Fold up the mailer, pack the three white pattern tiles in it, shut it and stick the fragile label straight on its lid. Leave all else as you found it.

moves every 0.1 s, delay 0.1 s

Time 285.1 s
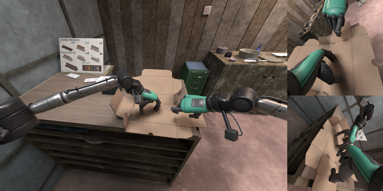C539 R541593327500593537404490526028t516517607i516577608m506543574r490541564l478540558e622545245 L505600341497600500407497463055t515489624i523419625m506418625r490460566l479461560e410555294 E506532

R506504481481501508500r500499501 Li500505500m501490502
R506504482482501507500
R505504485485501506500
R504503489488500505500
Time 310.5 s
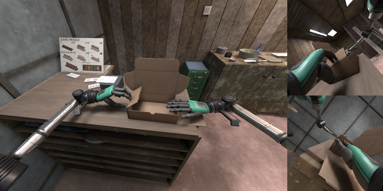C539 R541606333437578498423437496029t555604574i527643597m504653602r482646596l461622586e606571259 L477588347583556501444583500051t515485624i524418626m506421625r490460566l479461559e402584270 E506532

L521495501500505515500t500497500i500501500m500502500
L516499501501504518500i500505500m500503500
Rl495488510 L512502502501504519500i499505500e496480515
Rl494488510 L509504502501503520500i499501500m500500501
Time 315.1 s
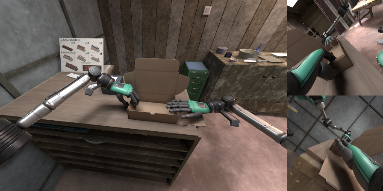C539 R541606334437578498423437496029t555604574i527643597m504653602r482646596l460623585e606571259 L483595345528596496405528514013t515465623i524437625m507437625r490457556l478458551e403567286 E506532

L500511503499500499500
L500515503
Rl493486512 L500517503
L501519503499500503500t503476489i498512496m499514494
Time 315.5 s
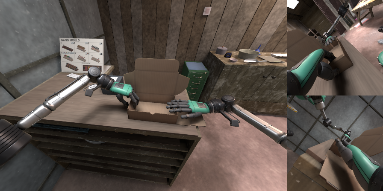C539 R542606334437578498422437496029t555604574i527643597m504653602r482646596l460623585e606571260 L482595346530595497406530515012t516464623i524437625m507437625r490456556l478458551e403568286 E506532

Rl494486512 L502520503499499507500
Ri504490510 L502521503498499509500
Rl495486512 L502521503498500509500
L502522503498500509500
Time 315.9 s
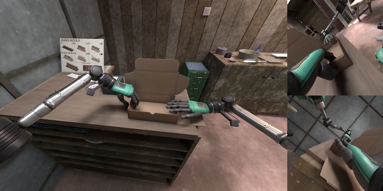C539 R542606334437578498422437496029t555604574i527643597m504653602r482646596l459623585e606572261 L483595347522598500404522515010t516463622i524438624m507438625r490456556l478458551e404567287 E506532

Ri504490510 L502524503497499508500
Rl496486512 L502525503496499506500
Ri504491510 L502525502496500505500
L502526502496500504500t502478491i499506498m499508496
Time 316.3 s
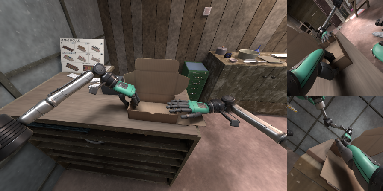C539 R542606334437578498422437496029t555604574i527643597m504653602r482646596l459623585e606572261 L483596347513599502402513515005t517462622i523442623m506443624r490456555l478458551e405565289 E506532

hold
L502525502495499502500
Rl496487511
Ri504488513
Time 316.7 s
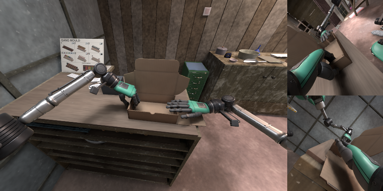C539 R542606334437578498423437496030t555604574i527646595m504653602r482646596l460622586e606572261 L482596347511599503402510515004t517462622i523443623m506443623r490456555l478458551e405564289 E506532

Rl497488511
Ri504487513
Ri503486514
Rl496488510
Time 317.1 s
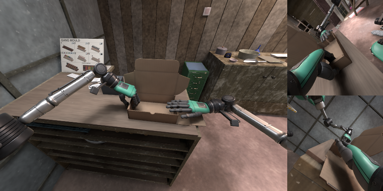C539 R542606334437578498423437496030t555604574i527644597m504653602r482646596l461622586e606572261 L482596347511599503402510515004t516462622i523443623m506443623r490456555l478458551e405564289 E506532

Ri504489510 L502524502
L502525502
hold
Rl495489509 L502526502
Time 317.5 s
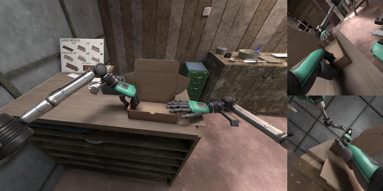C539 R542606334437578498422437496029t555604574i527642598m504653602r482646596l461622586e606572261 L482596347511599503402510515004t516462622i523443623m506443623r490456555l478458551e405565289 E506532

Ri504491509
Rl495490509
Ri504491509
Rl495490509 Lt502480492
L502524502495500503500t501490496i499502499m500503498
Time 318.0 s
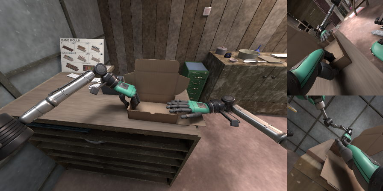C539 R542606334437578498422437497029t555604574i527643597m504653602r482646596l461623585e606572261 L482596347511599503402510515004t516462622i523443623m506443623r490456555l478458551e405565289 E506532

L503522502495499505500t500501500i500499500m500499500r500500501
L504519502496499508500r500500501
Ri503490510l495490509 L505514502497499511500t500501500i500498500m500498500
L506509502497500513500i500497500m500497500r500500501e510490511
